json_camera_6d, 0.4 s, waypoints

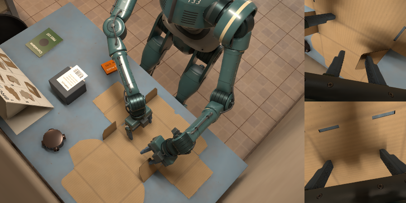R -53 119 1440, 4 56 83, 70 -61 37, 104. L -18 221 1323, -61 35 71, 61 78 14, 45. Base. Camera 1359, 9 -44 -89
{"right": {"position": [-0.053, 0.119, 1.440], "rotation": [-0.710, -0.567, 0.418, 0.703, -0.606, 0.373], "gripper": 0.104}, "left": {"position": [-0.018, 0.221, 1.323], "rotation": [0.505, -0.520, 0.689, 0.613, 0.778, 0.138], "gripper": 0.045}, "base": [0.000, 0.000, 0.000]}

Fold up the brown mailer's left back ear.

{"right": {"position": [-0.054, 0.124, 1.455], "rotation": [-0.711, -0.566, 0.418, 0.702, -0.608, 0.370], "gripper": 0.104}, "left": {"position": [-0.032, 0.233, 1.364], "rotation": [0.561, -0.527, 0.639, 0.629, 0.772, 0.085], "gripper": 0.040}, "base": [0.000, 0.000, 0.000]}
